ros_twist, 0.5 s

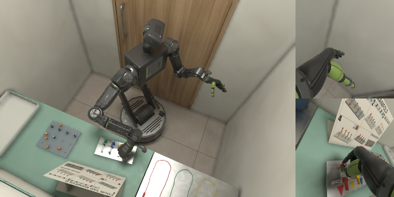R 395 -525 60, 0 -1 -100, 0 -100 1, 2, tips 15 34 124, 16 57 126, 6 45 62, -11 43 55, -22 42 50. L 523 278 183, 82 -29 -50, -29 -95 9, 96, tips 15 12 123, 21 -106 124, 4 -106 125, -13 -107 122, -28 -104 102. Base. Camera 757 -723 1542, -35 36 -86, 68 74 3

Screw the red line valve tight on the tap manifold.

right_twist: {linear: {x: -0.001, y: -0.001, z: 0.000}, angular: {x: -0.01, y: -0.01, z: -0.09}}
right_gripper: {position: 0.000}
right_thumb: {thumb_x: 0.000, thumb_y: -0.019, thumb_z: 0.008}
right_index: {index_x: -0.005, index_y: 0.019, index_z: 0.008}
right_middle: {middle_x: 0.000, middle_y: 0.000, middle_z: 0.002}
right_ring: {ring_x: 0.000, ring_y: -0.001, ring_z: 0.002}
right_little: {little_x: 0.001, little_y: 0.000, little_z: 0.002}
left_twist: {linear: {x: 0.000, y: 0.000, z: 0.000}, angular: {x: 0.00, y: 0.00, z: 0.00}}
left_gripper: {position: 0.096}
left_thumb: {thumb_x: 0.000, thumb_y: 0.000, thumb_z: 0.000}
left_index: {index_x: 0.000, index_y: 0.000, index_z: 0.000}
left_middle: {middle_x: 0.000, middle_y: 0.000, middle_z: 0.000}
left_ring: {ring_x: 0.000, ring_y: 0.000, ring_z: 0.000}
left_little: {little_x: 0.000, little_y: 0.000, little_z: 0.000}
cmd_vel: {linear: {x: 0.000, y: 0.000}, angular: {z: 0.000}}
